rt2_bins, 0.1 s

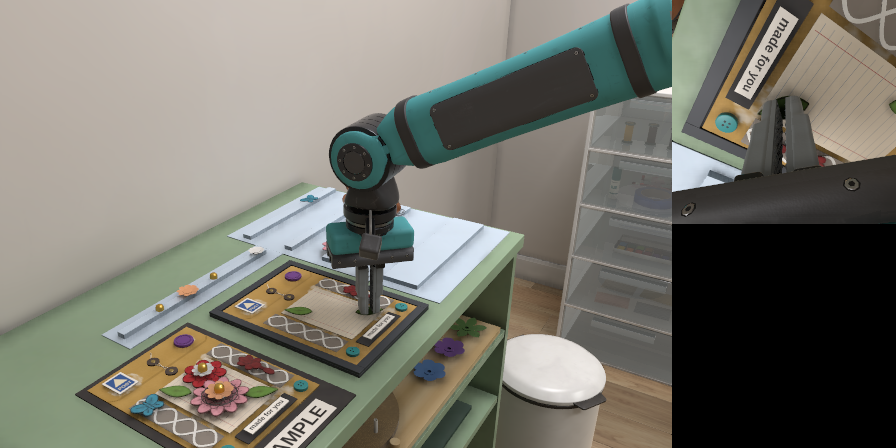R 557 -50 15, 1 0 -100, 83 56 0, 5. Camera 290 671 494, 36 -83 -42, -92 -39 -2

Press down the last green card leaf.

0 128 128 135 128 128 129 237
